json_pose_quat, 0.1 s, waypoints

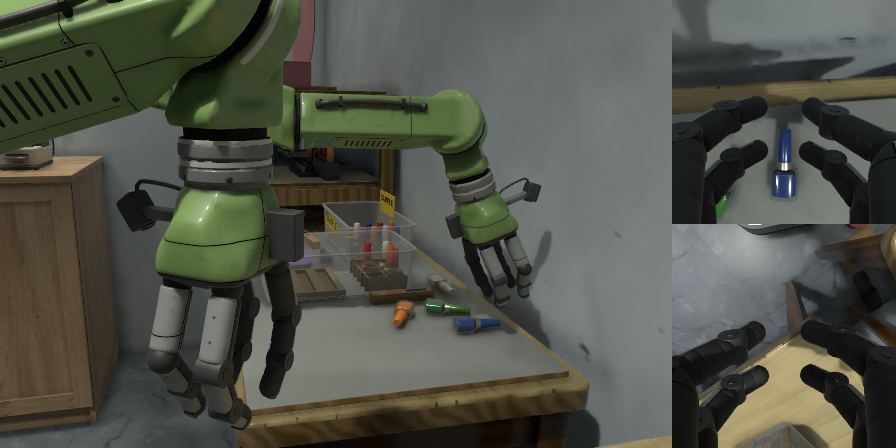R 389 -58 134, -1 0 -100, 17 99 0, 24, tips 18 -20 147, 18 20 147, -18 20 146, -18 -20 146. L 616 383 72, 35 14 -93, 36 -93 -1, 23, tips 18 19 147, 18 -20 147, -18 -20 147, -18 20 147. Base. Camera 533 -370 337, -21 95 -23, 97 22 1
{"right": {"position": [0.389, -0.058, 0.134], "rotation": [0.003, -0.084, -0.996, 0.000], "gripper": 0.024, "thumb": [0.018, -0.020, 0.147], "index": [0.018, 0.020, 0.147], "middle": [-0.018, 0.020, 0.146], "ring": [-0.018, -0.020, 0.146]}, "left": {"position": [0.616, 0.383, 0.072], "rotation": [0.038, -0.966, -0.177, -0.186], "gripper": 0.023, "thumb": [0.018, 0.019, 0.147], "index": [0.018, -0.020, 0.147], "middle": [-0.018, -0.020, 0.147], "ring": [-0.018, 0.020, 0.147]}, "base": [0.000, 0.000, 0.000]}

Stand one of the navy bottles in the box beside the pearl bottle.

{"right": {"middle": [-0.018, 0.020, 0.147], "ring": [-0.018, -0.020, 0.147]}, "left": {"position": [0.617, 0.383, 0.060], "gripper": 0.016, "thumb": [0.018, 0.015, 0.145], "index": [0.018, -0.014, 0.145], "middle": [-0.018, -0.015, 0.145], "ring": [-0.018, 0.015, 0.145]}}
